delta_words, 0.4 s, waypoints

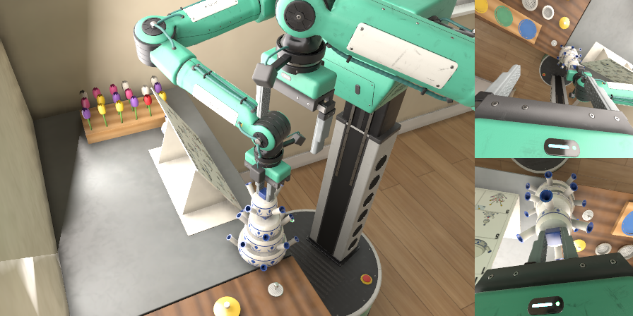R 87 816 733, 1 100 0, 69 0 -72, 23. L 94 443 544, -1 100 0, -68 -1 73, 110. Base. Camera 1862, 1 69 73, 100 -2 0

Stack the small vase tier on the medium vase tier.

R right 8 down 4 away 4 tipaway 0 close 23 L left 1 away 1 tipright 1 B500500500
